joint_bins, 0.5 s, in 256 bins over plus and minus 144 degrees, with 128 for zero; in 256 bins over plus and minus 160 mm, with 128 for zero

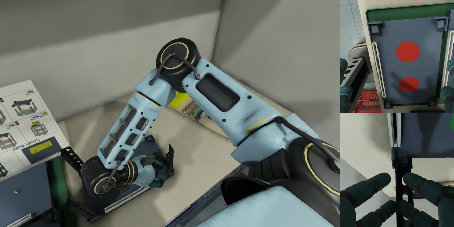R joints 100 12 -126 114 -80 102 -74, 306 -181 943, -11 -74 -67, 99 -15 1, 14, tips 19 -15 131, 19 15 131, -19 7 128, -19 -7 128. L joints 97 101 -88 124 -81 97 14, 333 399 1056, -1 -9 -100, 99 -17 0, 112, tips 19 66 131, 19 -66 131, -19 -66 131, -19 66 131. Torso joints 744. Base. Head -39 46. Camera 115 -49 1445, 54 -44 -72, -63 -78 0

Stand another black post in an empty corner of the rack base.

127 128 128 127 128 128 128 32 128 128 128 128 128 128 128 128 128 128 128 128 128 128 128 128 128 128 128 255 128 128 128 128 128 128 128 128 128 128 128 128 128 128 128 128 128 128
